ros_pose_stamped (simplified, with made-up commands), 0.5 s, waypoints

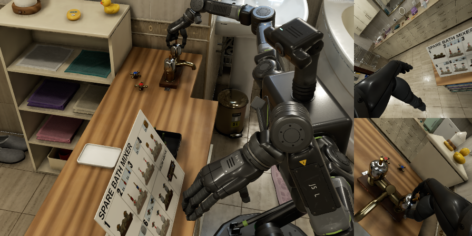R 295 -750 917, 0 0 -100, 99 -10 0, 29, tips 15 17 124, 14 75 125, 6 45 63, -10 43 56, -22 42 50. L 406 393 1215, 0 0 -100, -100 0 0, 96, tips 15 12 123, 21 -106 124, 4 -106 125, -13 -107 122, -28 -104 102. Base. Camera 579 870 1838, -14 -76 -64, -99 16 2
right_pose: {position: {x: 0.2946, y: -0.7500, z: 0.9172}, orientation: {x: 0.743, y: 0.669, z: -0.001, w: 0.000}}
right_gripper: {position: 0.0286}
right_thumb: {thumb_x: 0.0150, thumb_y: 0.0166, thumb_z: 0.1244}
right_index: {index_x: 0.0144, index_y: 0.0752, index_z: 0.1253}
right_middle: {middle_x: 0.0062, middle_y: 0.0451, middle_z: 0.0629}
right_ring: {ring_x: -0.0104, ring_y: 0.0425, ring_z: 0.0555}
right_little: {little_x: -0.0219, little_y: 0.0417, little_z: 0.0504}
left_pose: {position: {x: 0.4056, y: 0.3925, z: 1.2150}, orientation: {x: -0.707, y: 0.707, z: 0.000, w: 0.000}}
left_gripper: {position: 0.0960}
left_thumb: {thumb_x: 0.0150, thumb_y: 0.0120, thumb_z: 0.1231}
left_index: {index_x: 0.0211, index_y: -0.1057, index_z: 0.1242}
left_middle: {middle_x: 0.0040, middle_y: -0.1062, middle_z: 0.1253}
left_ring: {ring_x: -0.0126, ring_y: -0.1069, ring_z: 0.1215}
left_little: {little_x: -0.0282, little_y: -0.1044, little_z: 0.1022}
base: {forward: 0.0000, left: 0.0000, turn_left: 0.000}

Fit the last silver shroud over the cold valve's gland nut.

right_pose: {position: {x: 0.2947, y: -0.7501, z: 0.9171}, orientation: {x: 0.743, y: 0.669, z: -0.001, w: 0.000}}
right_gripper: {position: 0.0398}
right_thumb: {thumb_x: 0.0148, thumb_y: 0.0093, thumb_z: 0.1244}
right_index: {index_x: 0.0144, index_y: 0.0840, index_z: 0.1253}
right_middle: {middle_x: 0.0062, middle_y: 0.0441, middle_z: 0.0679}
right_ring: {ring_x: -0.0104, ring_y: 0.0425, ring_z: 0.0585}
right_little: {little_x: -0.0219, little_y: 0.0407, little_z: 0.0534}
